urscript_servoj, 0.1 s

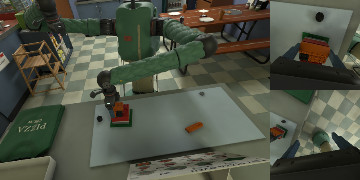R joints 115 64 -84 121 -65 108 -87, 577 -324 385, 0 0 -100, -52 -85 0, 110. L joints 100 27 -102 97 98 -81 -11, 791 7 99, -1 -1 -100, -98 -19 1, 95. Torso joints 575. Base. Camera 1290 279 715, -72 -20 -66, -20 98 -8
servoj([2.0149, 1.1255, -1.4586, 2.1076, -1.1342, 1.8935, -1.5257]) # right
rq_move(0) # right
servoj([1.7388, 0.4715, -1.7746, 1.6845, 1.7085, -1.4212, -0.1945]) # left
rq_move(36) # left
set_torso([0.575])
set_base([0.000, 0.000, 0.0000])

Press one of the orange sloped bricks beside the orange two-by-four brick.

servoj([1.7343, 0.4705, -1.7758, 1.6840, 1.7039, -1.4184, -0.1939]) # left
rq_move(58) # left
set_base([0.000, 0.000, 0.0001])
